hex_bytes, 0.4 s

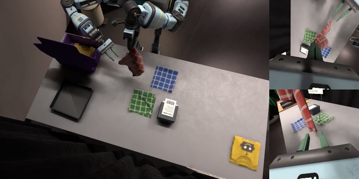R -182 1177 606, 66 38 -65, -70 1 -71, 32. L -67 937 552, -11 92 -38, 24 40 89, 2. Base. Camera 2142, -4 95 30, 100 4 0

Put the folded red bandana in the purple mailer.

80D81481381E8157FAB67800800800800800800FBD800800800
